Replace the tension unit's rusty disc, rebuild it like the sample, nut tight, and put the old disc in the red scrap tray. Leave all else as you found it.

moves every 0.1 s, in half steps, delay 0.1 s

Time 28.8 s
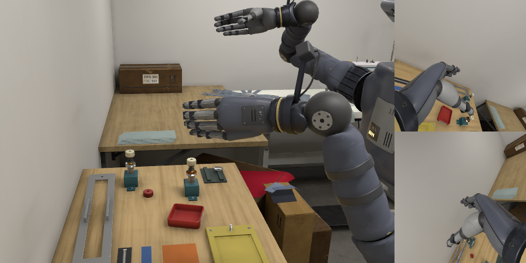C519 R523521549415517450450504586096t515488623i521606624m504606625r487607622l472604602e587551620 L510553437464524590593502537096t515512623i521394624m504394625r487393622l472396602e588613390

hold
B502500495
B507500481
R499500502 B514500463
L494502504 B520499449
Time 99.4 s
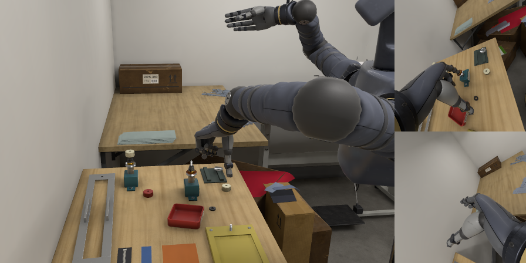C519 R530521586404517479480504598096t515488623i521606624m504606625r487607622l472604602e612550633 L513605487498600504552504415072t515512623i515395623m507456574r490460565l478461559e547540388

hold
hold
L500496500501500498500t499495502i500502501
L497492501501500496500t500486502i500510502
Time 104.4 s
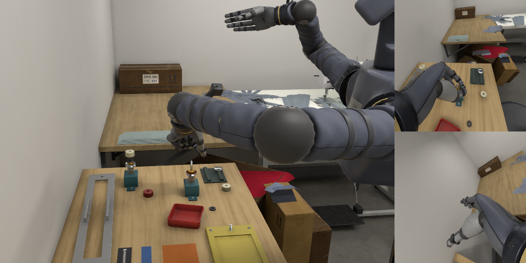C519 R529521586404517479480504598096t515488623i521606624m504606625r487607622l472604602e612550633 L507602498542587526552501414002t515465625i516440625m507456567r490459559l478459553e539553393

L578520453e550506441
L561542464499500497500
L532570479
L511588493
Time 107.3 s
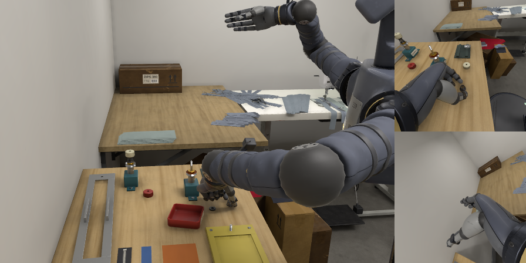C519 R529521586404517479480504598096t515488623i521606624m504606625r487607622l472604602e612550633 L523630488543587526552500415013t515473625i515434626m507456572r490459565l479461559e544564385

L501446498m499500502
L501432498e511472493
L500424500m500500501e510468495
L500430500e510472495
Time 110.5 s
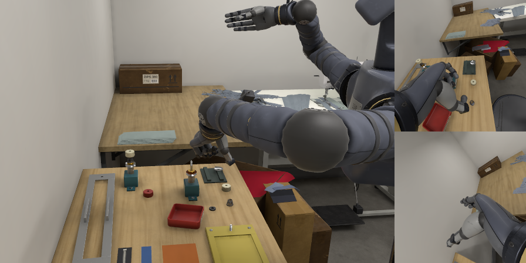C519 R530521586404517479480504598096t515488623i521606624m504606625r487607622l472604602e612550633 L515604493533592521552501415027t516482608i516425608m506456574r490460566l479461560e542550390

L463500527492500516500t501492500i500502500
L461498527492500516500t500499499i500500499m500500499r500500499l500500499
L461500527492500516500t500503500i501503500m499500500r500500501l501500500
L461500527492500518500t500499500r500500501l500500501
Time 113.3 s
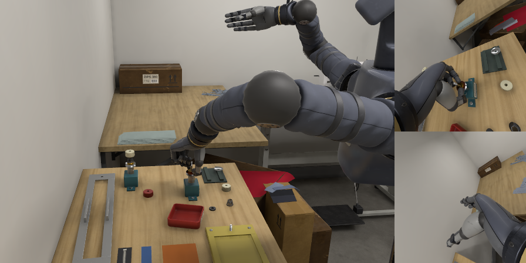C519 R530521586404517479480504598096t515488623i521606624m504606625r487607622l472604602e612550633 L497620505498600504552505414005t518468606i518439608m506456573r490460565l479461558e531542411

Li500503499m500500497r500500497l500500497
L500500500m500500497r500500497
Li500504499m500500497l500499498
L500498500
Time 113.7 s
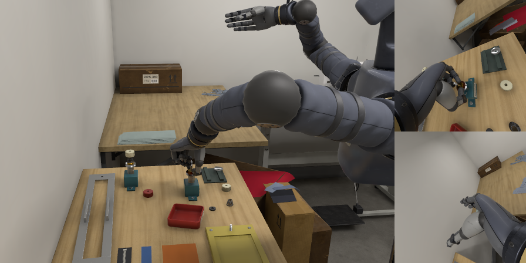C519 R530521586404517479480504598096t515488623i521606624m504606625r487607622l472604602e612550633 L497620505498600504552505414005t517468606i518439608m506456569r490460561l479461555e531542411

Lm500499498r500499498l500499499
L500494500
L500476500
L500460500
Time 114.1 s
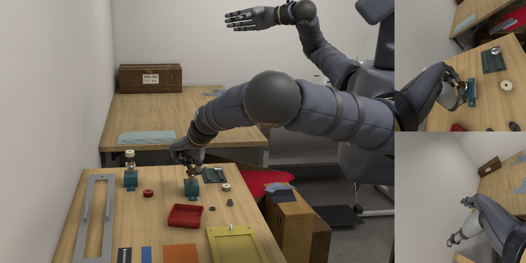C519 R529521586404517479480504598096t515488623i521606624m504606625r487607622l472604602e612550633 L497618505498600504551505414006t518468606i518439608m506455567r490459559l478460554e532541410

L500454500
L500454500
L496462499
L492474493
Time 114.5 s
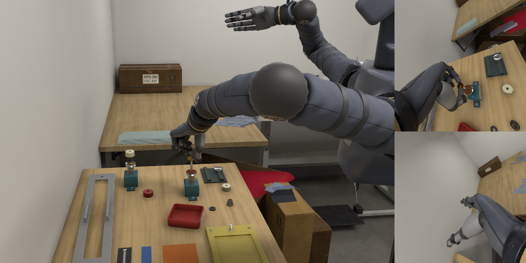C519 R530521586404517479480504598096t515488623i521606624m504606625r487607622l472604602e612550633 L497609505498600504552505414006t518468606i518439608m506455567r490459559l478460554e534538409

L475482481e507496492
L455492470e504506489
L445516462e496528486
L447542463e491540489
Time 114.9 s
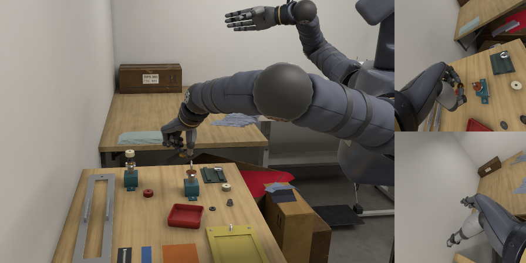C519 R530520586404517479480504598096t515488623i521606624m504606625r487607622l472604602e612550633 L488608499498600504552505414006t518468606i518439608m506455567r490459559l478460554e534540406

L466568476
L486582491
L498584499
L502576501
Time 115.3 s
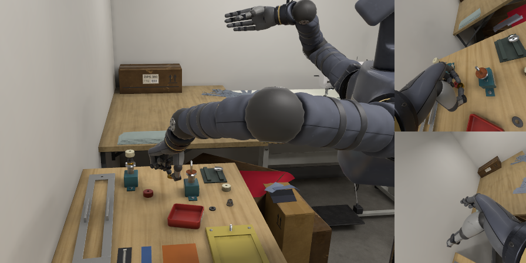C519 R530521586404517479480504598096t515488623i521606624m504606625r487607622l472604602e612550633 L483624496498600504552505414006t518468606i518439608m506455567r490459559l478460554e531550406

L503560499e489518513
L501544498e492510512
L500530500e496508507
L500520500e496508505
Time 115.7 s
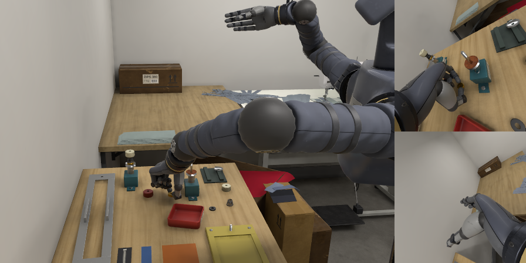C519 R530521586404517479480504598096t515488623i521606624m504606625r487607622l472604602e612550633 L484635496498600504552505414006t518468606i518439608m506455567r490459559l478460554e529553409

L500508500e499502502
Le500500500
hold
L500500500
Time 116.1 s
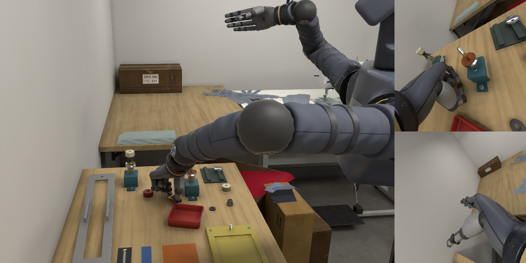C519 R530520586404517479480504598096t515488623i521606624m504606625r487607622l472604602e612550633 L484636496498600504552505414006t518468606i518439608m506455567r490459559l478460554e529554409

Lt500499499i501503498l500500499
Lt500499500i500501500l500500499
Lt500501500i500499500l500500501
Lt500503500i500498500l500500501
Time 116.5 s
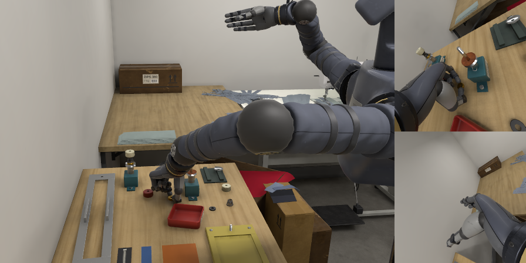C519 R530521586404517479480504598096t515488623i521606624m504606625r487607622l472604602e612550633 L484636496498600504552505414006t518468606i518439608m506455567r490459559l478460554e529554409

Lt500504501i500496500
Lt499509501i498490500m500501503r500500502l500500502
Lt499508501i498491500m500501505
Li499494499m500501505
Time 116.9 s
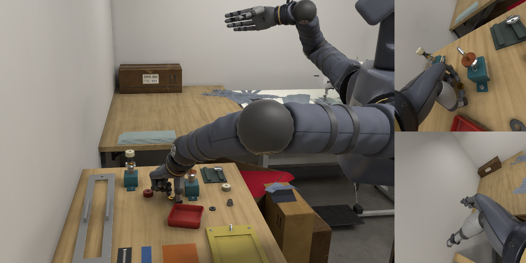C519 R530521586404517479480504598096t515488623i521606624m504606625r487607622l472604602e612550633 L484636496498600504552505414019t517477607i517430608m506456570r490459561l478460556e529554409

Lt500502499m500500504r500500502l500500502
hold
L500498500r500500502
L500486500m500500501r500500502l501500501
L500470500
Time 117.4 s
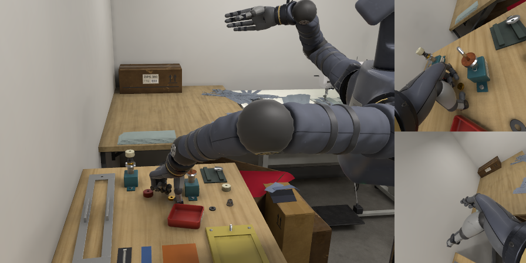C519 R530521586404517479480504598096t515488623i521606624m504606625r487607622l472604602e612550633 L484636496498600504552505414021t517479606i517428607m506456574r490459563l478460558e529553409

L500448500r500500502l501501502
L500428500l500501501
L502412501
L508406503498500499500r500501501e515458493
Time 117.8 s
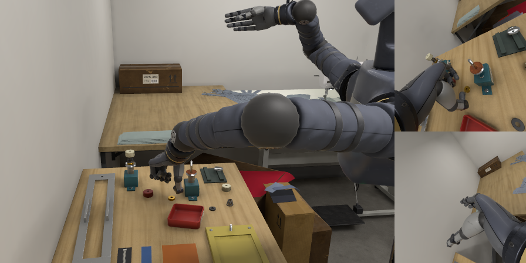C519 R530521586404517479480504598096t515488623i521606624m504606625r487607622l472604602e612550633 L483623496498600504552505415021t517479606i517428607m506457574r490459565l479461559e532548406

L528420518e514450503
L551444537
L558490541500500500500
L551528537
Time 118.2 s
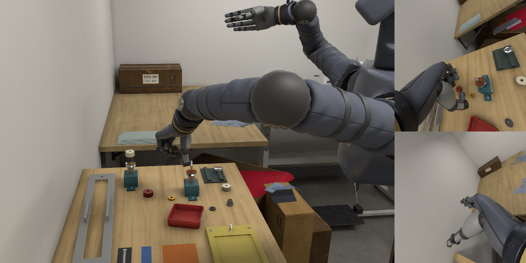C519 R530521586404517479480504598096t515488623i521606624m504606625r487607622l472604602e612550633 L491608501498600504552505415021t517479606i517428607m506457574r490460566l478461559e534539408

L529550521
L509554505e488514515
L501544498
L500528500
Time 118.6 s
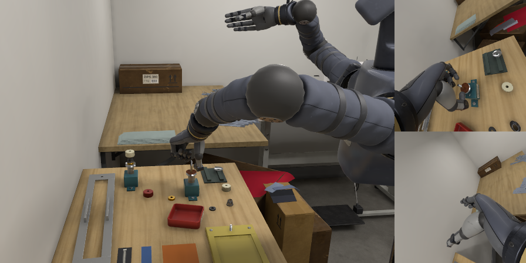C519 R529521586404517479480504598096t515488623i521606624m504606625r487607622l472604602e612550633 L497618504498600504552504415021t517479606i517428607m506457574r490460566l478461559e532541411

L500514500
hold
hold
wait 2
Lt500495500i500505500
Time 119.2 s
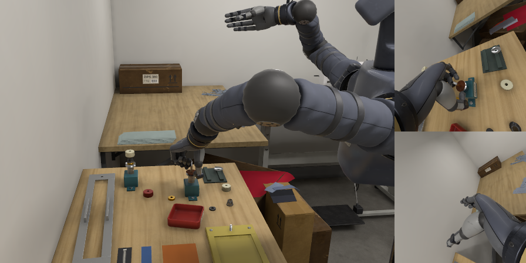C519 R530521586404517479480504598096t515488623i521606624m504606625r487607622l472604602e612550633 L497621504498600504552504415021t517479606i517428607m506457574r490460566l478461559e531542411

hold
Li500505500
Li500505500
Lt500499500i500505500
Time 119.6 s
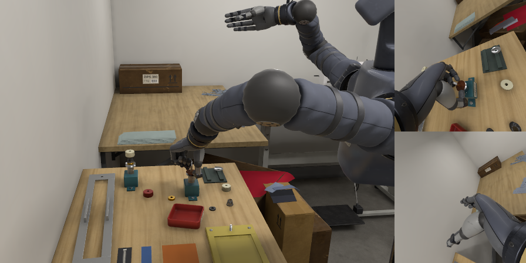C519 R530521586404517479480504598096t515488623i521606624m504606625r487607622l472604602e612550633 L497621504498600504552504415014t517474606i517434608m506457574r490460566l478461559e531542411

Lt500502500i500501500
Lt500499499i500502499m500500499r500499499l501500499
Lm500500497r500500497l501500497
Lt501497499i501504498
L502496501m500500497r500500497l500500497
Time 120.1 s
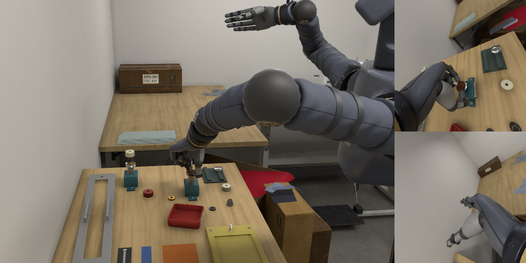C519 R530521586404517479480504598096t515488623i521606624m504606625r487607622l472604602e612550633 L497621504498600504552504415014t517474606i517434608m506456572r491460564l479461557e531542411

L500484500t500498499m500500497r500500497
L500466500m500500497l500499498
L502456501m500500497r499499498
L502454501
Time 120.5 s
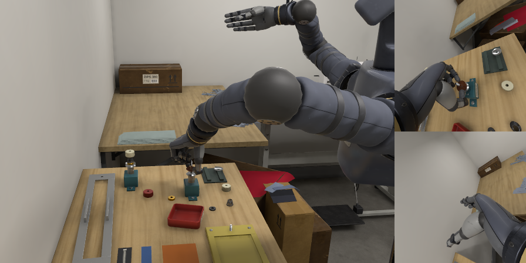C519 R529521586404517479480504598096t515488623i521606624m504606625r487607622l472604602e612550633 L497616504498600504552504415013t518474606i518434608m506456568r491460561l479460555e533539410

L501458498e511480493
L500466494t499498499m500499499r500499499l500500499e511480493
L498476476500498500500
L496486450
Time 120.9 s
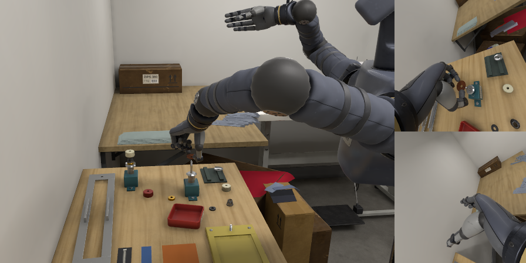C519 R530521586404517479480504598096t515488623i521606624m504606625r487607622l472604602e612550633 L497608503498600504552504415014t518474607i518434608m506456567r490459560l478460554e535536407

L494494426500498500500
L493498411500496500500
L493502404e546522427
L493508404500498500500e549524430
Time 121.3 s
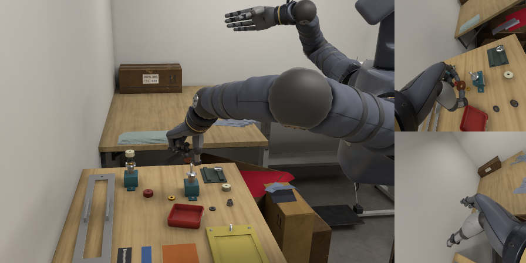C519 R529521586404517479480504598096t515488623i521606624m504606625r487607622l472604602e612550633 L495606486497600504554505416014t517474607i518434608m506455566r490458559l478460553e543540392

L494528420500496500500
L495560446e515546467
L497578472498498499500e500550483
L497578490498498499500e491538497
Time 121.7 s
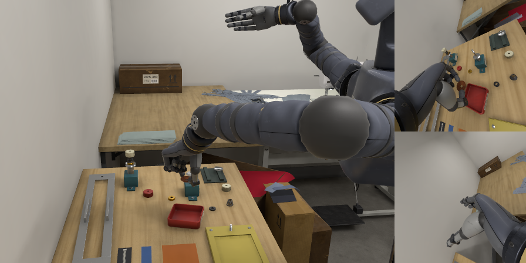C519 R530520586404517479480504598096t515488623i521606624m504606625r487607622l472604602e612550633 L494616471497600504556505417014t517474607i518434608m506455566r490458559l478460553e548550383

L500564500e487522506
L502544501e489520507
L500524500e496516501
Le497508501
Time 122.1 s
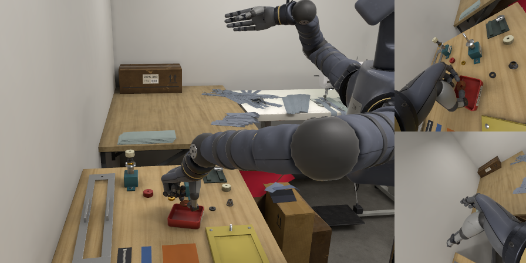C519 R530521586404517479480504598096t515488623i521606624m504606625r487607622l472604602e612550633 L494628471498600503556504417014t517474607i518434608m506455566r490458559l478460553e546554384

hold
hold
hold
L502508501
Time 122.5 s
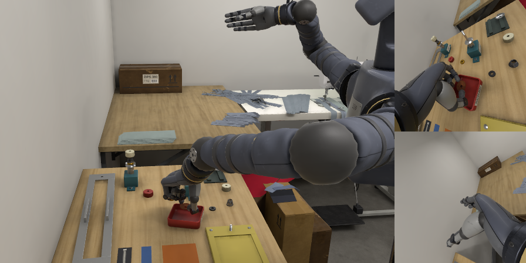C519 R530521586404517479480504598096t515488623i521606624m504606625r487607622l472604602e612550633 L493629471498600504556504417014t517474607i518434608m506455566r490458559l478460553e546555384

L503518499
L503522499
L500520500
L500512500
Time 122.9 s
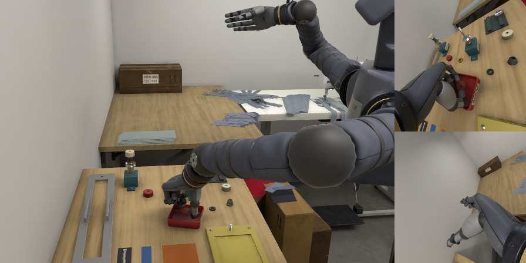C519 R530521586404517479480504598096t515488623i521606624m504606625r487607622l472604602e612550633 L494633470498600504556504417014t517474607i518434608m506455566r490458559l478460553e545556384

hold
hold
Li500503499
L500500500t500499500i500501500
Lt500501500i500499500
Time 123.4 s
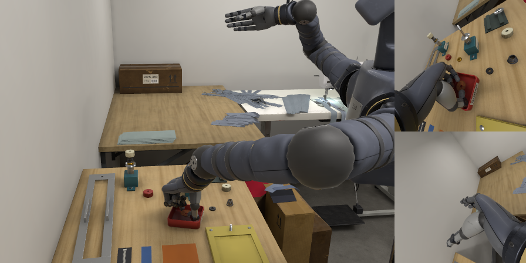C519 R530521586404517479480504598096t515488623i521606624m504606625r487607622l472604602e612550633 L494633470498600504556504417014t517473607i517434608m506455566r490458559l478460553e545556384

Lt500503500i500498500
Lt500504500i500496500
Lt500502500i500496500m500501504r500500502l500500502
Lm500501505r500500503
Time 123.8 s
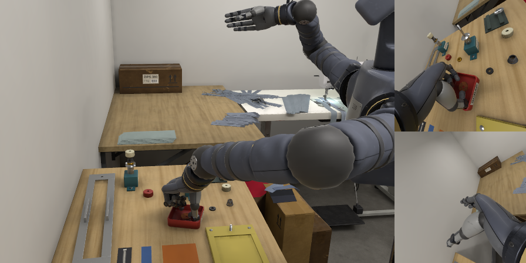C519 R530521586404517479480504598096t515488623i521606624m504606625r487607622l472604602e612550633 L494633470498600504556504417019t517477607i517430608m506456567r490459560l478460554e545557384

Lm500501505
L500498500m500500503r500500502l500500502
L500492500m500500502r500500502
L500484500r500500502l500500502
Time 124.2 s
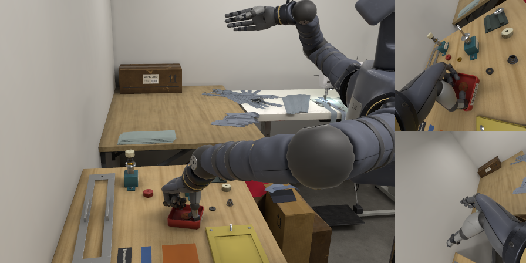C519 R530521586404517479480504598096t515488623i521606624m504606625r487607622l472604602e612550633 L494633470498600504556504417019t517477607i517429608m506457572r490459563l478460557e545556384

L500482500m500500501
L500484500m500500501r500501501
L500490500r500501501l501500501
Lr500501501
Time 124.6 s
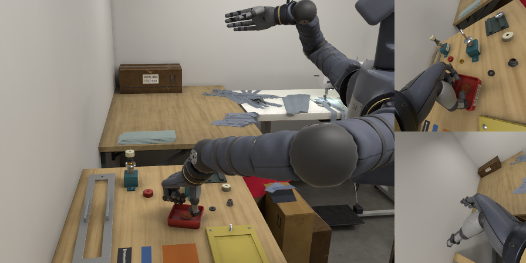C519 R530521586404517479480504598096t515488623i521606624m504606625r487607622l472604602e612550633 L494629470498600504556504417019t517477607i517429608m506457574r490459565l478460558e546555384

Lr500500501
Lr500500501l500501501
L500498500t499504500i499496500
L500486500
L500470500
L502450501i500499499
